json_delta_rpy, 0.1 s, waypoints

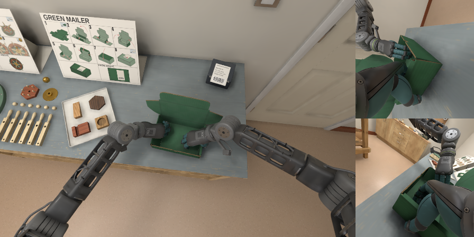R 385 -77 836, -6 -1 -100, 2 100 -1, 53, tips 16 7 124, 21 77 125, 4 75 123, -12 74 122. L 474 85 848, 58 -9 -81, 22 97 5, 35, tips 15 -27 124, 21 -80 125, 4 -74 125, -13 -65 122. Base. Head 0 69. Camera 216 -1 1617, 36 0 -93, 0 -100 0

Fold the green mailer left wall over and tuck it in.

{"right": {"position": {"x": -2.2, "y": -3.6, "z": -14.4}, "rotation": {"roll": -2.2, "pitch": 0.3, "yaw": -0.2}, "grip": 0.52, "thumb": {"thumb_x": -0.9, "thumb_y": 5.2, "thumb_z": 0.1}, "index": {"index_x": -1.0, "index_y": 0.6, "index_z": 0.9}, "middle": {"middle_x": -0.9, "middle_y": 3.3, "middle_z": 1.9}, "ring": {"ring_x": 0.0, "ring_y": -0.2, "ring_z": 0.0}}, "left": {"position": {"x": 1.1, "y": 5.3, "z": 1.4}, "rotation": {"roll": -0.9, "pitch": -2.4, "yaw": -0.1}, "grip": 0.31, "thumb": {"thumb_x": 0.0, "thumb_y": -5.2, "thumb_z": 0.0}, "index": {"index_x": 0.0, "index_y": -0.3, "index_z": -0.3}, "middle": {"middle_x": 0.1, "middle_y": -0.5, "middle_z": -0.1}, "ring": {"ring_x": 0.1, "ring_y": -1.5, "ring_z": -0.2}}, "base": {"forward": -0.1, "left": -0.5, "turn_left": 0.0}, "head": {"pan": 0.2, "tilt": 0.0}}
